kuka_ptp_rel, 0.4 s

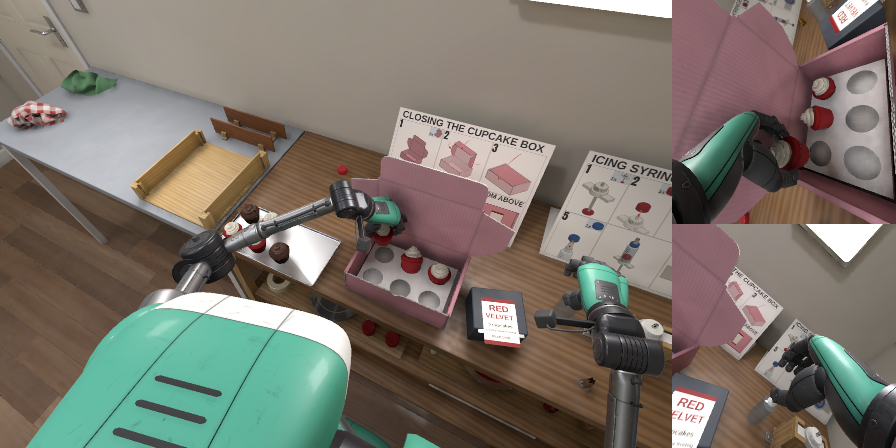R joints 12 52 13 118 54 -62 8, 531 -356 239, 43 7 -90, 89 14 44, 34, tips 15 23 125, 21 71 125, 4 71 125, -12 72 122, -28 74 110. L joints 63 31 -56 97 51 -72 0, 564 54 138, 17 16 -97, -65 76 1, 50, tips 14 -15 124, 24 -79 126, 6 -80 125, -10 -42 59, -22 -41 53. Torso joints 300. Base. Camera 32 -150 913, 51 33 -79, 47 -88 -7

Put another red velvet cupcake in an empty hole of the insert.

R: PTP_REL {A1 -0.05, A2 -0.02, A3 0.07, A4 -0.14, A5 0.11, A6 0.08, A7 -0.15}
R: GRIP(33.8)
L: PTP_REL {A1 -0.59, A2 -0.54, A3 -0.54, A4 -0.77, A5 -0.83, A6 0.93, A7 0.01}
L: GRIP(34.6)
